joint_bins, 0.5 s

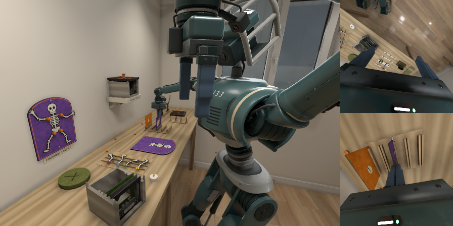R joints 76 99 -93 75 96 -75 -90, 278 -679 109, 0 0 -100, -91 42 0, 1. L joints 13 136 16 107 143 -100 23, 292 337 474, 0 0 -100, 0 100 0, 110. Torso joints 432. Base. Camera 370 621 537, -13 -95 -29, -99 13 3

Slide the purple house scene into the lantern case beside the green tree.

159 136 161 144 107 67 139 1 128 128 128 128 128 128 128 255 129 128 128 128
